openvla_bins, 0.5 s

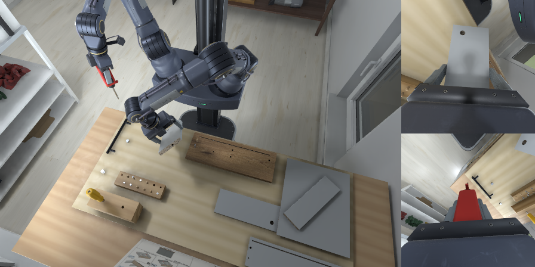R -383 -231 952, -10 56 82, 56 71 -41, 42. L -127 3 974, 41 37 83, 80 -58 -14, 100. Base. Camera 988, -2 -51 -86

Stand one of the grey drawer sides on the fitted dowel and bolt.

128 128 128 128 128 128 74 154 115 115 75 131 83 208 128 128 128
